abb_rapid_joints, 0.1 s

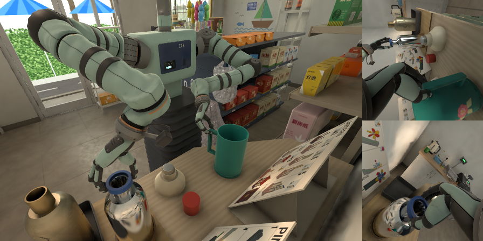R joints 100 76 -114 92 -133 109 -81, 458 -468 254, 0 0 -100, -21 -98 0, 50, tips 12 9 105, 18 70 105, 3 71 105. L joints 68 23 -88 118 34 -89 54, 378 -74 159, 69 15 -71, -22 98 0, 12, tips 12 -25 104, 17 -49 105, 3 -50 105. Torso joints 392. Base. Camera 746 -506 559, -68 52 -53, 63 78 -4
T_ROB_R: MoveAbsJ [99.9,75.6,-114.4,91.5,-132.9,109.2,-80.6], vmax, fine, tool0;
T_ROB_R: g_MoveTo 49.8;
T_ROB_R: Set_thumb [12.2,8.5,104.6];
T_ROB_R: Set_index [17.6,70.5,105.4];
T_ROB_R: Set_middle [3.4,71.2,105.3];
T_ROB_L: MoveAbsJ [68.3,23.1,-88.0,117.9,33.8,-88.8,54.2], vmax, fine, tool0;
T_ROB_L: g_MoveTo 12.2;
T_ROB_L: Set_thumb [12.1,-24.8,104.4];
T_ROB_L: Set_index [17.0,-49.4,105.3];
T_ROB_L: Set_middle [3.3,-49.9,105.0];
Set_torso [392.3];
Set_base [0.0,0.0,0.0];

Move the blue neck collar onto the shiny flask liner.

T_ROB_R: MoveAbsJ [99.3,75.5,-114.3,91.5,-132.9,108.8,-80.1], vmax, fine, tool0;
T_ROB_R: g_MoveTo 34.8;
T_ROB_R: Set_thumb [13.0,27.5,102.4];
T_ROB_R: Set_index [17.0,58.6,104.5];
T_ROB_R: Set_middle [3.3,64.1,104.4];
T_ROB_L: MoveAbsJ [68.3,23.1,-88.0,117.9,33.8,-88.7,54.2], vmax, fine, tool0;
T_ROB_L: g_MoveTo 0.0;
T_ROB_L: Set_thumb [17.9,-63.0,84.3];
T_ROB_L: Set_index [15.9,-19.2,86.6];
T_ROB_L: Set_middle [3.9,-37.7,98.9];
